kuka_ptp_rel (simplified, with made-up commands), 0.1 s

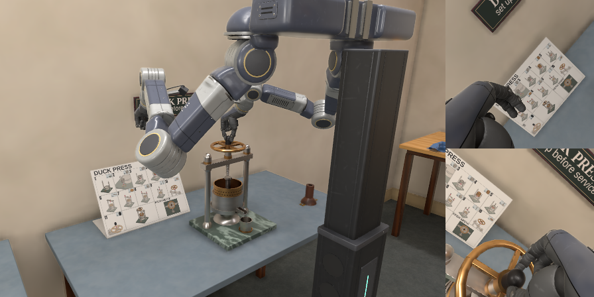R joints 34 47 -78 101 19 -83 52, 510 -83 394, -1 2 -100, 100 2 -1, 10, tips 14 30 124, 15 64 125, 7 45 63, -10 41 57, -22 41 51. L joints 66 47 -67 106 47 -80 3, 498 262 448, 1 0 -100, -96 29 -1, 54, tips 15 -12 124, 24 -82 125, 6 -81 125, -10 -40 66, -21 -39 59. Torso joints 835. Base. Camera -518 770 740, 75 -60 -28, -62 -78 2

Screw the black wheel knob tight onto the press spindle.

R: PTP_REL {A1 -2.93, A2 0.29, A3 0.69, A4 -1.50, A5 -1.87, A6 -4.24, A7 7.27}
R: GRIP(0.0)
R: SET_ring({ring_x 0.5, ring_y 2.3, ring_z -1.4})
L: PTP_REL {A1 0.12, A2 -0.26, A3 -0.22, A4 -0.06, A5 -0.22, A6 0.22, A7 -0.13}
L: GRIP(54.1)
SET_torso({t1 1.9})
